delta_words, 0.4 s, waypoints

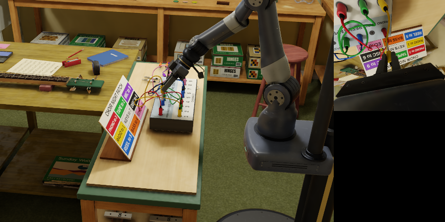R 9 804 1604, -61 76 -23, 15 -17 -97, 13. Base. Camera 998, 1 49 87, 100 -2 0

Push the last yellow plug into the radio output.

R right 1 down 39 away 24 tipaway 10 ccw 5 tipleft 3 close 13 B500500500
